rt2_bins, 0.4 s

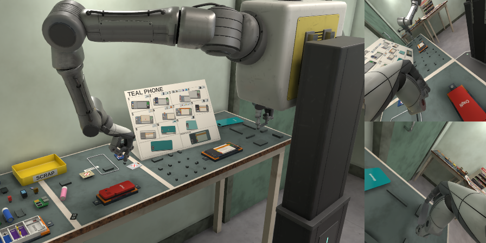R 427 -476 49, 0 -2 -100, 7 -100 2, 42, tips 12 9 134, 16 88 135, 7 47 78, -11 43 69. L 468 301 97, 0 0 -100, 3 100 -1, 0, tips 22 -48 87, 19 -51 134, 7 -47 80, -11 -44 71. Base. Camera -518 901 697, 69 -62 -37, -66 -75 2

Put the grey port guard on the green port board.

0 124 167 129 129 129 185 154 128 128 128 128 128 128 128 128 128 128 128 128 128 128 128 128 128 128 255 128 128 128 128 128 128 128 128 128 128 128 128 128 128 128
